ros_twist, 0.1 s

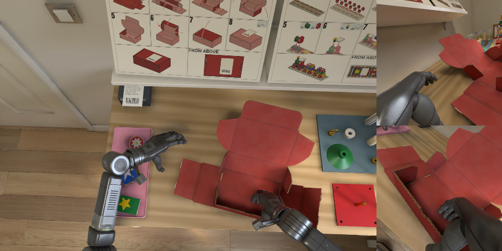R 486 67 26, -28 4 -96, 82 52 -22, 69, tips 15 2 124, 21 88 126, 3 83 124, -13 81 121, -27 86 109. L 537 419 77, 16 -50 -85, -91 25 -32, 96, tips 15 18 120, 21 -113 120, 4 -114 120, -12 -115 117, -28 -112 97. Base. Camera 317 255 1163, 30 14 -94, 41 -91 -1

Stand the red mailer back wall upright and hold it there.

right_twist: {linear: {x: 0.000, y: 0.000, z: 0.000}, angular: {x: 0.00, y: 0.00, z: 0.00}}
right_gripper: {position: 0.071}
right_thumb: {thumb_x: 0.000, thumb_y: 0.000, thumb_z: 0.000}
right_index: {index_x: 0.000, index_y: 0.000, index_z: 0.000}
right_middle: {middle_x: 0.000, middle_y: 0.000, middle_z: 0.000}
right_ring: {ring_x: 0.000, ring_y: 0.000, ring_z: 0.000}
right_little: {little_x: 0.000, little_y: 0.000, little_z: 0.000}
left_twist: {linear: {x: 0.039, y: -0.008, z: -0.003}, angular: {x: -0.28, y: 0.30, z: 0.57}}
left_gripper: {position: 0.096}
left_thumb: {thumb_x: 0.000, thumb_y: 0.000, thumb_z: 0.000}
left_index: {index_x: 0.000, index_y: 0.000, index_z: 0.000}
left_middle: {middle_x: 0.000, middle_y: 0.000, middle_z: 0.000}
left_ring: {ring_x: 0.000, ring_y: 0.000, ring_z: 0.000}
left_little: {little_x: 0.000, little_y: 0.000, little_z: 0.000}
cmd_vel: {linear: {x: 0.000, y: 0.000}, angular: {z: 0.00}}
